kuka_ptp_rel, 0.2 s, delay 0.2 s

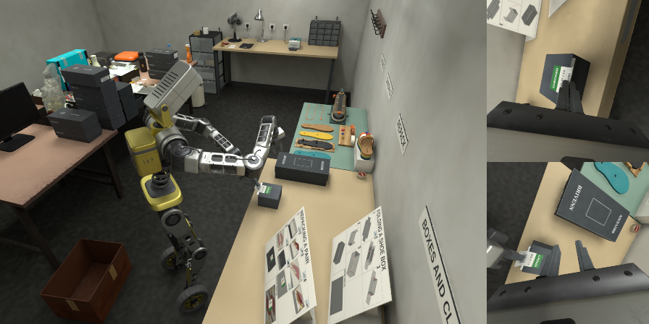R joints 82 36 -71 85 -110 87 -38, 578 -177 262, 35 7 -94, 93 -12 34, 30. L joints 62 5 -95 80 -129 27 -58, 439 -199 92, 25 -75 -61, -45 46 -76, 0. Torso joints 470. Base. Camera -209 -1229 1141, 39 71 -59, 87 -49 -1

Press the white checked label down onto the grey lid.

R: PTP_REL {A1 -0.03, A2 0.00, A3 0.00, A4 -0.11, A5 0.02, A6 -0.05, A7 -0.10}
L: PTP_REL {A1 1.44, A2 1.59, A3 1.35, A4 4.13, A5 -0.21, A6 2.87, A7 1.66}
L: GRIP(0.0)
